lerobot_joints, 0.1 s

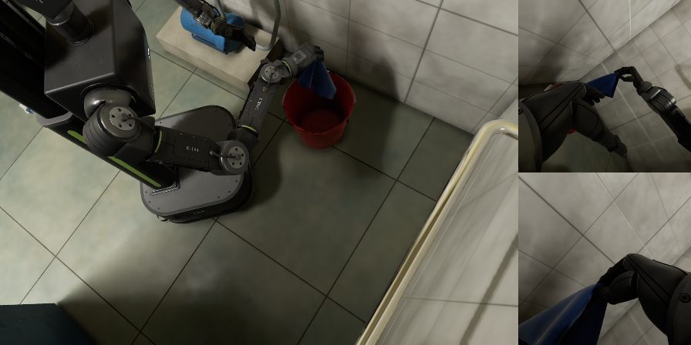R joints 35 10 -69 78 -34 -34 77, 574 100 560, 54 27 -80, 71 36 61, 0, tips 16 36 103, 18 45 106, 6 41 105, -10 43 100, -22 45 91. L joints -1 65 -58 89 23 48 115, 335 229 542, 2 -100 3, -98 -1 20, 81, tips 13 10 103, 18 -89 104, 3 -89 105, -11 -90 102, -24 -88 86. Torso joints 478. Camera 453 -623 1591, -12 34 -93, 96 -18 -19
{"right_j1.pos": 35.4, "right_j2.pos": 9.9, "right_j3.pos": -69.1, "right_j4.pos": 77.8, "right_j5.pos": -33.8, "right_j6.pos": -34.2, "right_j7.pos": 76.6, "right_grip.pos": 0, "right_thumb_x.pos": 15.6, "right_thumb_y.pos": 35.6, "right_thumb_z.pos": 103.3, "right_index_x.pos": 18.1, "right_index_y.pos": 45.1, "right_index_z.pos": 106.0, "right_middle_x.pos": 5.8, "right_middle_y.pos": 40.7, "right_middle_z.pos": 105.1, "right_ring_x.pos": -10.1, "right_ring_y.pos": 43.0, "right_ring_z.pos": 100.2, "right_little_x.pos": -22.5, "right_little_y.pos": 45.1, "right_little_z.pos": 90.8, "left_j1.pos": -1.1, "left_j2.pos": 64.8, "left_j3.pos": -57.9, "left_j4.pos": 89.3, "left_j5.pos": 23.5, "left_j6.pos": 48.4, "left_j7.pos": 115.2, "left_grip.pos": 100, "left_thumb_x.pos": 12.6, "left_thumb_y.pos": 10.3, "left_thumb_z.pos": 103.3, "left_index_x.pos": 17.7, "left_index_y.pos": -89.0, "left_index_z.pos": 104.3, "left_middle_x.pos": 3.3, "left_middle_y.pos": -89.5, "left_middle_z.pos": 105.3, "left_ring_x.pos": -10.6, "left_ring_y.pos": -90.1, "left_ring_z.pos": 102.1, "left_little_x.pos": -23.6, "left_little_y.pos": -87.9, "left_little_z.pos": 85.7, "t1.pos": 478.2}

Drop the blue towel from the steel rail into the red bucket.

{"right_j1.pos": 34.8, "right_j2.pos": 9.5, "right_j3.pos": -68.9, "right_j4.pos": 76.6, "right_j5.pos": -35.4, "right_j6.pos": -33.6, "right_j7.pos": 77.7, "right_grip.pos": 0, "right_thumb_x.pos": 17.0, "right_thumb_y.pos": 64.0, "right_thumb_z.pos": 86.3, "right_index_x.pos": 16.2, "right_index_y.pos": 25.0, "right_index_z.pos": 95.6, "right_middle_x.pos": 4.2, "right_middle_y.pos": 32.2, "right_middle_z.pos": 100.0, "right_ring_x.pos": -10.1, "right_ring_y.pos": 43.8, "right_ring_z.pos": 100.3, "right_little_x.pos": -22.5, "right_little_y.pos": 45.1, "right_little_z.pos": 90.8, "left_j1.pos": -1.1, "left_j2.pos": 64.8, "left_j3.pos": -57.9, "left_j4.pos": 89.4, "left_j5.pos": 23.5, "left_j6.pos": 48.5, "left_j7.pos": 115.2, "left_grip.pos": 100, "left_thumb_x.pos": 12.6, "left_thumb_y.pos": 10.3, "left_thumb_z.pos": 103.3, "left_index_x.pos": 17.8, "left_index_y.pos": -89.0, "left_index_z.pos": 104.3, "left_middle_x.pos": 3.3, "left_middle_y.pos": -89.5, "left_middle_z.pos": 105.3, "left_ring_x.pos": -10.6, "left_ring_y.pos": -90.1, "left_ring_z.pos": 102.1, "left_little_x.pos": -23.7, "left_little_y.pos": -87.9, "left_little_z.pos": 85.7, "t1.pos": 478.1}
